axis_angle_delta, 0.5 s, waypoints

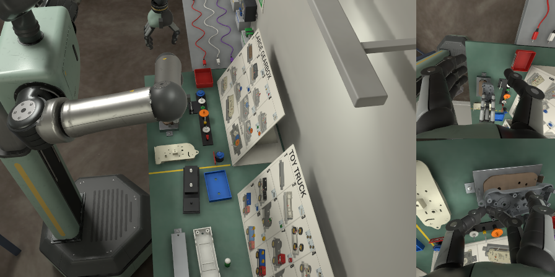R 425 45 67, 1 16 -99, -2 99 16, 0, tips 0 -7 144, 23 77 145, 0 6 146, -23 82 143. L 396 330 188, -4 -1 -100, 100 1 -4, 70, tips 0 45 145, 23 -43 147, 0 -43 147, -23 -43 147. Base. Camera 445 -957 1251, 6 60 -80, 99 -10 0

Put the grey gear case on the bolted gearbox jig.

right position: -2.4 -0.4 -1.3; rotation: 0.66 -0.01 0.75 0.7; gripper: 0.0; thumb: 0.0 1.9 -1.1; index: 0.0 0.0 0.0; middle: 0.0 -3.0 -2.0; ring: 0.0 0.0 0.0
left position: 0.0 0.0 0.0; gripper: 7.0; thumb: 0.0 0.0 0.0; index: 0.0 0.0 0.0; middle: 0.0 0.0 0.0; ring: 0.0 0.0 0.0
base: 0.0 0.0 0.0
